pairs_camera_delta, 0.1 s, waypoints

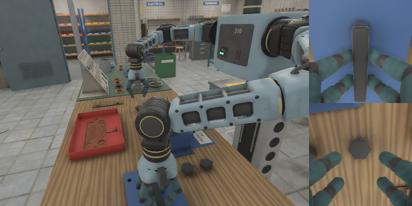R -87 -49 943, 3 91 41, -99 9 -12, 44, tips 19 -30 131, 19 30 131, -19 30 131, -19 -30 131. L 10 230 437, 4 91 41, 97 -14 22, 11, tips 18 14 130, 19 -14 130, -19 -14 130, -19 14 130. Base. Camera 1291, -3 -91 -41

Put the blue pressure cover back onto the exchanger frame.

R: position x=+0 y=+0 z=+0 grip=-1 thumb thumb_x=+0 thumb_y=+0 thumb_z=-1 index index_x=+0 index_y=+0 index_z=+1 middle middle_x=+0 middle_y=+0 middle_z=+1 ring ring_x=+0 ring_y=+0 ring_z=+0 | L: position x=-2 y=-44 z=-21 rotation rx=+0.4 ry=-0.2 rz=+0.4 grip=-10 thumb thumb_x=+0 thumb_y=-24 thumb_z=-13 index index_x=+0 index_y=+35 index_z=-23 middle middle_x=+0 middle_y=+34 middle_z=-22 ring ring_x=+0 ring_y=-34 ring_z=-22 | base forward=+0 left=+0 turn_left=+0.0
